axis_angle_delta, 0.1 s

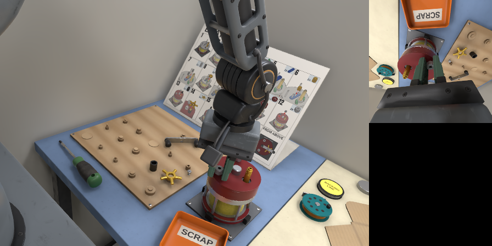R 452 -96 110, 0 0 -100, -45 89 0, 15. Base. Camera 58 -277 455, 70 49 -52, 64 -75 15

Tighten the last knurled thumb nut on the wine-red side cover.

position: 0.1 0.0 0.0; rotation: 0.00 0.00 -1.00 27.5; gripper: 1.0
base: 0.0 0.0 0.0
